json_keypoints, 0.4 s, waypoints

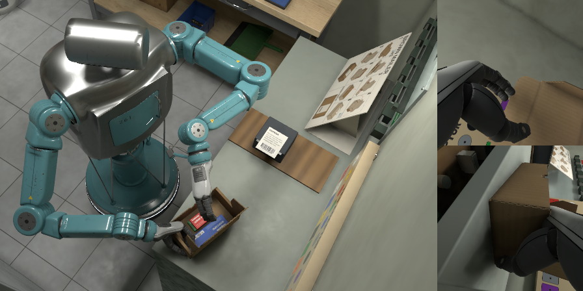R 584 -142 869, 78 3 -62, 2 100 8, 5, tips 14 33 125, 20 52 126, 4 54 125. L 577 -55 1082, 53 -1 -85, -68 60 -43, 52, tips 15 -13 124, 21 -80 125, 4 -81 125. Base. Camera 829 -365 2209, -30 36 -88, 67 74 8
{"right": {"points": [490.2, -145.7, 943.5, 584.1, -154.1, 868.2, 584.6, -129.4, 870.2], "thumb": [13.9, 33.3, 124.7], "index": [20.4, 52.1, 125.5], "middle": [4.0, 54.0, 124.7]}, "left": {"points": [514.3, -53.7, 1183.6, 553.0, -33.6, 1066.1, 601.8, -76.5, 1096.9], "thumb": [14.5, -13.4, 124.2], "index": [21.0, -80.1, 125.1], "middle": [3.9, -80.5, 125.0]}, "base": [0.0, 0.0, 0.000]}

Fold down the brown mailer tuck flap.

{"right": {"points": [488.7, -147.4, 926.2, 585.7, -154.0, 855.1, 586.0, -134.1, 856.5], "thumb": [16.2, 47.6, 120.5], "index": [20.2, 43.6, 122.5], "middle": [4.2, 51.6, 123.1]}, "left": {"points": [530.2, -54.6, 1200.5, 568.6, -43.8, 1081.7, 624.7, -68.9, 1119.5], "thumb": [14.6, -13.4, 124.2], "index": [21.1, -80.3, 125.1], "middle": [3.8, -81.1, 124.9]}, "base": [-0.1, -0.1, 0.000]}
